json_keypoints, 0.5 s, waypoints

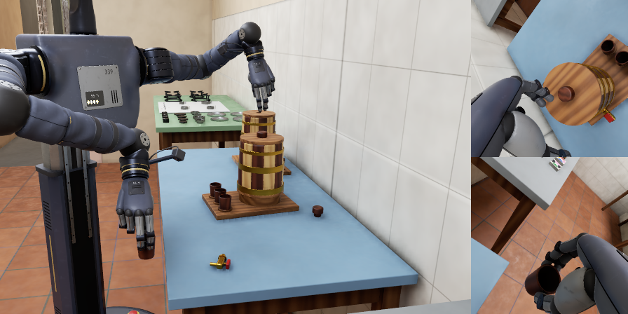R 444 -116 125, 0 0 -100, 81 -59 0, 32, tips 15 23 124, 24 70 125, 5 69 125, -10 43 56, -22 42 51. L 277 498 357, -18 41 -89, -76 52 39, 73, tips 15 -3 125, 24 -91 126, 7 -91 125, -10 -40 66, -22 -39 59. Base. Camera 1146 -629 559, -63 73 -27, 76 66 2
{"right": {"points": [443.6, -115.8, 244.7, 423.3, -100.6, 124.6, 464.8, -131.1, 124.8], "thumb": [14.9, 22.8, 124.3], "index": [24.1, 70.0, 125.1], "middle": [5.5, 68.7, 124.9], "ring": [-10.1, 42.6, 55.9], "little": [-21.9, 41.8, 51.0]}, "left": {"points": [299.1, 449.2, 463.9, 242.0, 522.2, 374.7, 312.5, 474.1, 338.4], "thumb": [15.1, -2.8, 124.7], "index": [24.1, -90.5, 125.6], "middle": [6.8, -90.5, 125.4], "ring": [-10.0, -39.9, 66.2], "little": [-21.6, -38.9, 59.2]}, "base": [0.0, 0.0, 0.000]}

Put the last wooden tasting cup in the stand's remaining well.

{"right": {"points": [443.9, -115.6, 244.2, 429.5, -104.9, 124.2, 459.0, -126.6, 124.3], "thumb": [16.9, 44.7, 118.3], "index": [22.7, 60.3, 122.9], "middle": [5.4, 58.6, 121.6], "ring": [-10.2, 42.8, 55.5], "little": [-21.5, 41.9, 51.1]}, "left": {"points": [370.3, 302.2, 408.2, 345.5, 394.5, 322.3, 372.5, 316.7, 280.5], "index": [24.1, -90.7, 125.6], "middle": [6.7, -90.7, 125.4], "ring": [-10.0, -39.8, 66.1], "little": [-21.4, -38.8, 59.2]}}
